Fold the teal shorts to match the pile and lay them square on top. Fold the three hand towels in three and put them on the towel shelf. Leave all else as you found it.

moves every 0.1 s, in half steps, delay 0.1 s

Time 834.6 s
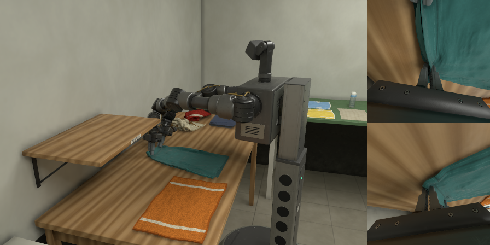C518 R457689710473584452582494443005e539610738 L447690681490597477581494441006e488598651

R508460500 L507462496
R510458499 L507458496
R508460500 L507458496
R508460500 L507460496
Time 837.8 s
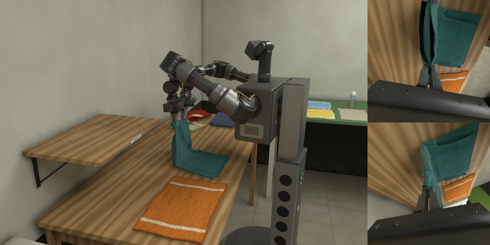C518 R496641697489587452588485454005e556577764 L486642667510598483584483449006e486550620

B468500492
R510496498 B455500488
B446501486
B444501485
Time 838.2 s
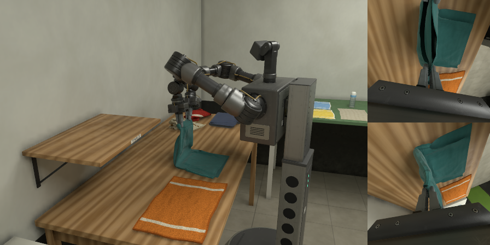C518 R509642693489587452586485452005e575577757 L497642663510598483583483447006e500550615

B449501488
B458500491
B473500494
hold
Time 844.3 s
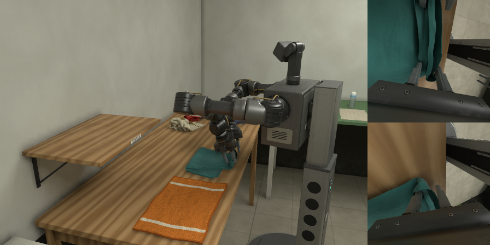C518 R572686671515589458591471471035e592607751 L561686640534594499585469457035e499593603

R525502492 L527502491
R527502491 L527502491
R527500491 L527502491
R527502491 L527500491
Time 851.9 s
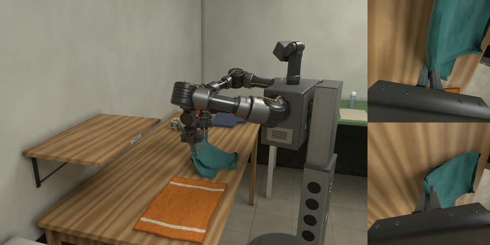C518 R528669684506597476594487470007e577585728 L512669636516599505593487467007e498575576

hold
hold
hold
hold
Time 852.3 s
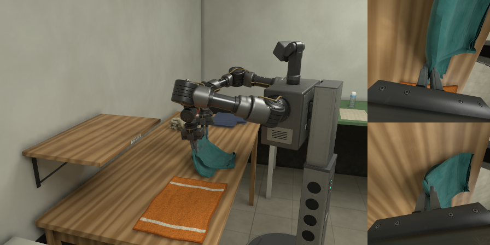C518 R528668684506597476594487470007e577584728 L512668636516599505593487467007e498574576

hold
hold
hold
R512476499 L514476498
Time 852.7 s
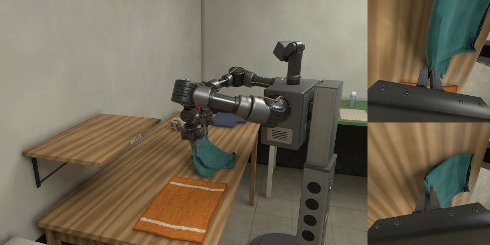C518 R528668684506597476594487470007e577584728 L512668636516599505593487467007e498574576

R528452497499500502500 L528452497502500501500
R537436499499500504500 L536438495503500503500
R541438498499500504500e529458532 L540440494503500503500e514458484
R536440497499502504500e530456528 L536440495502500501500e517454485
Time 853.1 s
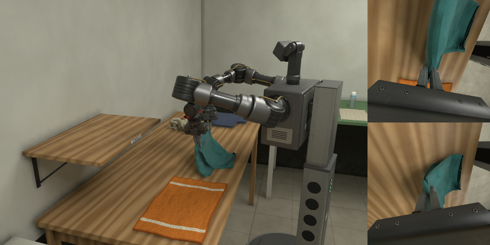C518 R534657683503597476595489470007e582577734 L518657635514599507594489466007e500567573

R534442497499502504500 L534442496502500501500
R534440497 L534442496502500501500
R534438497499500502500 L536440495502500501500
R536440497499500504500 L538438495502500501500
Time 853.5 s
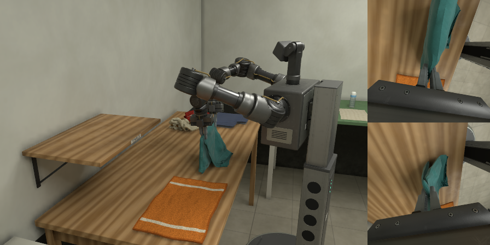C518 R541645683501597475595492469007e588569739 L525645635513599509594491466007e504559570

R535442499e533454516 L536442497503500503500
R527450518499496502500e539446517 L535452516501496504500
R520458538499492502500 L534460535500490502500
R516464554499490502500 L535464547500488502500
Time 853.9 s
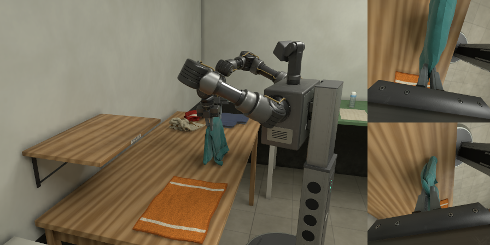C518 R547635685499597475596494472007e596560743 L532635637510599511595494469007e508551572

R515466558500488502500 L536464551500488502500
R514464554500488502500 L535464549500488502500e525462549
R515462550501488504500 L535464547500488502500
R514462548501490504500 L534464545500488502500
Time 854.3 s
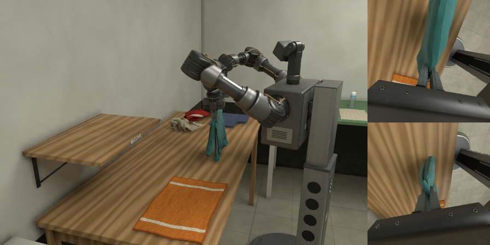C518 R550628697499597475598496480007e604556748 L539628647507599512597496478007e512544582

R515464550500490502500 L537466546500488502500
R513464552499488502500e543462508 L535464549500488502500
R516466554499488502500e547456505 L535464549500488502500
R517464551501488504500 L535464547501488504500
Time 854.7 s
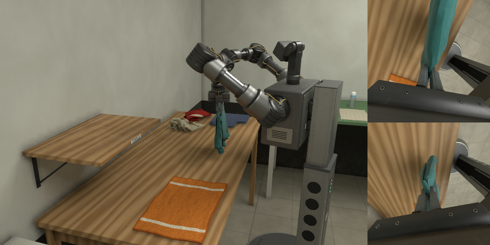C518 R553620709499597474599498488007e612549750 L547620658504599513599497487007e518538591

R517462549501490504500 L536464545501486504500
R515464550500488502500 L534464545500488502500
R512468548500490502500e530474497 L532468544500488502500
R506478532500492502500e521478495 L522478530
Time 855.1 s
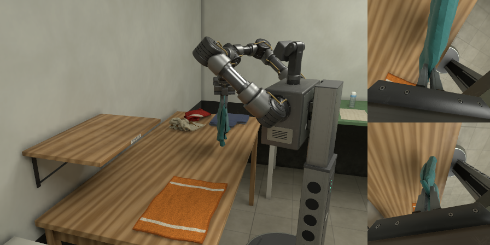C518 R556614717499597474600500495007e619544751 L553614667502599513600499495007e525533601

R503490512e509488496
hold
hold
hold
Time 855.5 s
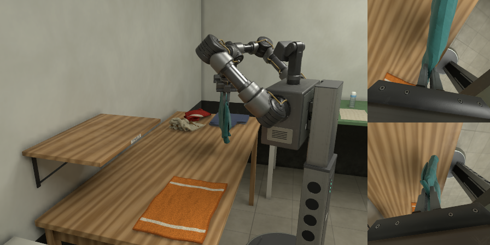C518 R556613719499597475600500497007e620542750 L554612668501599514600500496007e527532602

B500500498
B500500493
B500500485
B500500475
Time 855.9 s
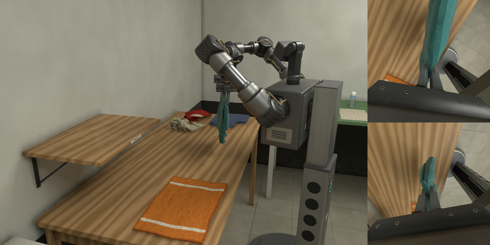C518 R558613720499597475600500495007e622542751 L555613669501599514600499494007e526532604

R503498503 B500500467
L502500501 B500500459
B500500451
R502500501500502500500 B500500443
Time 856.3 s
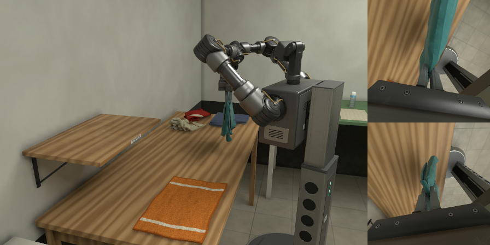C518 R570613729496597475599500484007e637542752 L561613679503599513598499482007e525532617

B500500437
L502498500 B500500432
R502498501 B500500426
R504498501 B500500423
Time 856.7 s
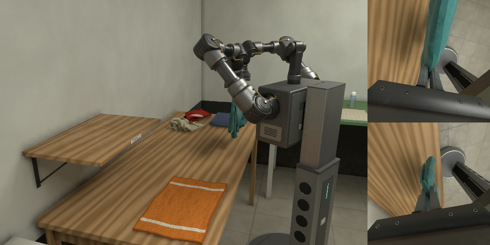C518 R596613743490597476592500461007e663543750 L576613696506599512592499461007e526532640

B500500420
B499500417
B499500414
B500500414
